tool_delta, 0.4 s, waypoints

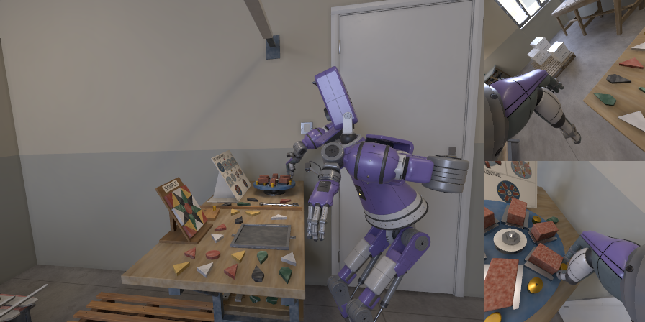R 302 387 1829, 0 100 0, -31 0 95, 4, tips 16 33 124, 17 58 125, 7 45 63, -10 44 56. L 207 322 786, 0 100 0, 54 0 84, 96, tips 15 12 123, 21 -106 124, 4 -106 125, -13 -107 122. Base. Camera 480, -1 15 99, 100 5 0

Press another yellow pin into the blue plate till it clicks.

R500498511500500500496t503519493i502482493r500500500 L500500500 B500500500
